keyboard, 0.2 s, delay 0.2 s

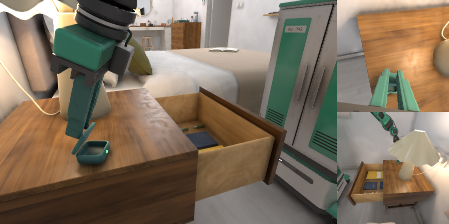R -154 149 283, -42 90 13, 5 -12 99, 16. Camera 693, 0 41 91, 100 1 0

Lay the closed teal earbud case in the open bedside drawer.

> d2 f2 l1 z55
